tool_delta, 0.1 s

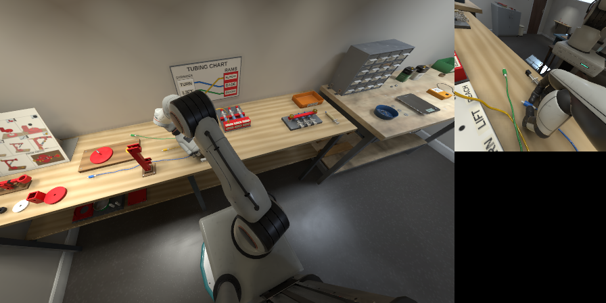R -143 738 554, 21 95 22, 74 -1 -67, 0, tips 24 52 153, 26 79 156, 9 62 93, -14 58 83, -30 58 75. Base. Camera 1589, 0 81 59, 100 0 0

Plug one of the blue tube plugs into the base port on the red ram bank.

R509499473504495506500t502511496i502489495m500501497r499501497l500501497 B500500500
